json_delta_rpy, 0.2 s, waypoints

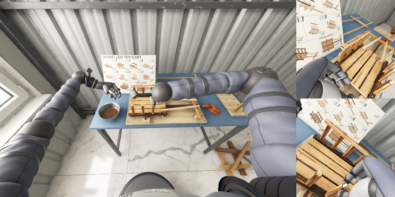R 489 -81 150, 3 0 -100, 100 -9 3, 0, tips 15 35 124, 16 55 126, 7 45 62, -10 43 56, -22 42 51. L 587 137 139, -61 -52 -60, -73 66 17, 20, tips 15 -29 124, 21 -64 126, 4 -64 125, -12 -65 122, -28 -67 110. Base. Camera 130 -9 583, 68 -8 -73, -11 -99 0

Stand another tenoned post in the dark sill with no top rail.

{"right": {"position": {"x": 0.2, "y": 0.0, "z": -5.2}, "rotation": {"roll": 0.1, "pitch": 0.4, "yaw": 0.0}, "thumb": {"thumb_x": 1.8, "thumb_y": 11.1, "thumb_z": -3.3}, "index": {"index_x": 1.8, "index_y": -11.3, "index_z": -4.5}, "middle": {"middle_x": 0.0, "middle_y": 0.0, "middle_z": -0.1}, "ring": {"ring_x": -0.2, "ring_y": 0.3, "ring_z": -0.2}, "little": {"little_x": 0.4, "little_y": 0.0, "little_z": 0.0}}, "left": {"position": {"x": 0.2, "y": 0.2, "z": 0.1}, "thumb": {"thumb_x": -0.2, "thumb_y": 0.6, "thumb_z": 0.6}, "index": {"index_x": -0.1, "index_y": 0.9, "index_z": -0.3}, "middle": {"middle_x": 0.0, "middle_y": 0.0, "middle_z": 0.2}, "little": {"little_x": 0.1, "little_y": 0.1, "little_z": 0.0}}, "base": {"forward": -0.1, "left": 0.0, "turn_left": 0.0}}
